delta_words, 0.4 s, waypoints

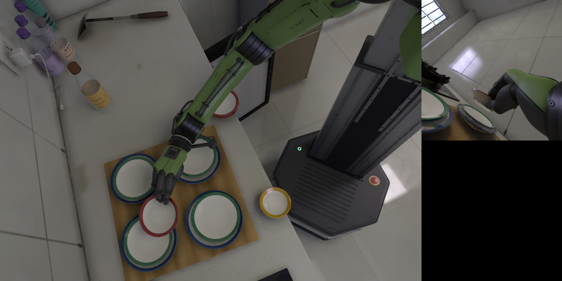R -209 755 186, -30 53 -79, -18 -85 -50, 0, tips 16 41 124, 22 54 126, 7 53 126, -10 43 56. Base. Camera 1254, -10 90 42, 99 11 0

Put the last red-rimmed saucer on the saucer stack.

R right 37 up 13 away 89 tipaway 3 ccw 14 tipright 1t503532483i497483492m498482489r500499500 B500500500
